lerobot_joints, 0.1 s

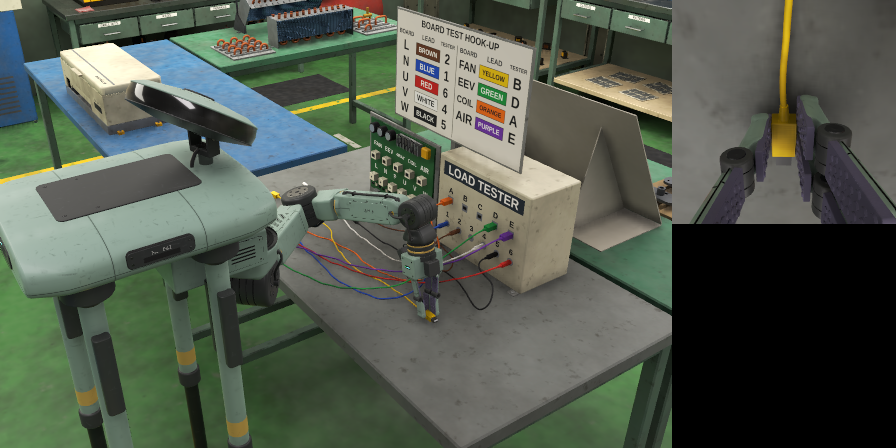R joints -46 88 74 122 -99 -94 14, 613 -141 872, 0 -20 -98, 100 -2 0, 16. Torso joints 603. Base. Camera -327 -1225 1900, 47 74 -49, 84 -54 -2
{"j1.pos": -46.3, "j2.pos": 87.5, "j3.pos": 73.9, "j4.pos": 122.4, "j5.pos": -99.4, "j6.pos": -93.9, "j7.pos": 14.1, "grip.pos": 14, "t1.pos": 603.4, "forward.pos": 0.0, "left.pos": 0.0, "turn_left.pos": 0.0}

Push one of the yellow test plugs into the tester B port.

{"j1.pos": -46.0, "j2.pos": 88.1, "j3.pos": 72.9, "j4.pos": 122.0, "j5.pos": -100.5, "j6.pos": -94.6, "j7.pos": 14.0, "grip.pos": 0, "t1.pos": 603.3, "forward.pos": 0.0, "left.pos": 0.0, "turn_left.pos": 0.0}
